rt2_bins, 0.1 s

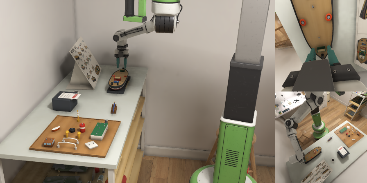R 762 -435 947, 0 0 -100, 97 25 0, 41. Base. Camera -148 1606 1692, 33 -86 -39, -93 -37 2

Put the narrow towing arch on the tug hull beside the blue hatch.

0 126 145 129 128 128 135 153 128 128 128
